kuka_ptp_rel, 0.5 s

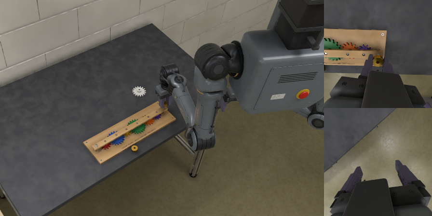R joints -11 14 -47 116 6 -99 43, 242 -38 939, 0 0 -100, 0 -100 0, 94. L joints -17 -1 4 113 7 -96 6, 329 278 918, 0 -1 -100, 29 -96 1, 29. Torso joints 612. Base. Camera -851 736 2342, 61 -23 -76, -23 -97 11

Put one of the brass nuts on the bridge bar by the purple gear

L: PTP_REL {A1 0.10, A2 -0.39, A3 0.30, A4 -2.47, A5 -0.06, A6 2.41, A7 -0.36}
L: GRIP(0.2)
